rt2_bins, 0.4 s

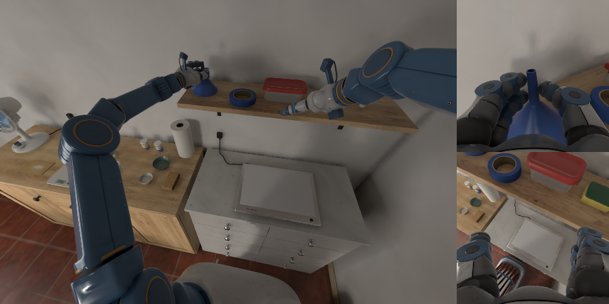R 533 -130 596, 62 30 -72, 43 -90 0, 115, tips 0 -72 116, 16 70 118, -15 70 118. L 778 267 576, 91 -42 -1, -42 -91 -3, 14, tips 0 19 116, 16 -17 117, -14 -17 118. Camera 59 15 872, 68 13 -72, 19 -98 0

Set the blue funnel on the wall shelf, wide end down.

0 128 128 128 128 128 128 0 128 128 128 128 128 128 128 128 128 128 128 128 128 128 128 208 128 132 129 128 124 128 128 124 128
